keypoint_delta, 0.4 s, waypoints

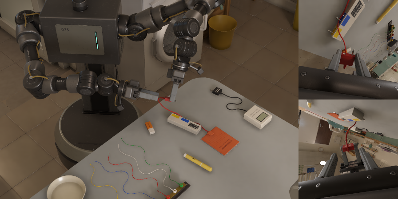R -1 1282 1319, 97 16 -18, 6 55 83, 58. L 69 1286 1313, -25 81 -53, -6 -55 -83, 34. Camera 1402, -1 70 71, 100 2 0

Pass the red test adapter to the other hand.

R540511489501497503501497503 L500500500501510515499490485
